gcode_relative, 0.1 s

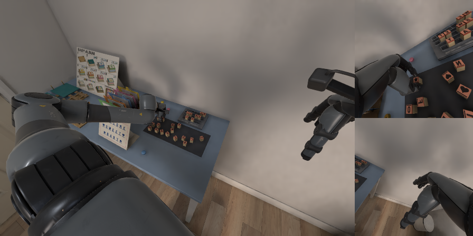R 441 -52 382, 0 0 -100, 100 0 0, 96, tips 17 -13 122, 29 106 123, 6 107 125, -18 107 121. L 488 500 32, 0 0 -100, -89 -46 1, 6, tips 17 -30 124, 25 -62 125, 6 -44 75, -13 -40 67. Camera 111 53 622, 53 45 -72, 65 -76 0

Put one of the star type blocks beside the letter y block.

T2 G91 G1 X0.0 Y0.0 Z0.0 A0.0 B0.0 C0.0 S0.0
T2 M100 (thumb) 0.3 -4.7 -1.8
T2 M100 (index) -1.2 3.9 -2.0
T2 M100 (middle) 0.0 0.0 -1.1
T2 M100 (ring) 0.0 0.0 -1.1
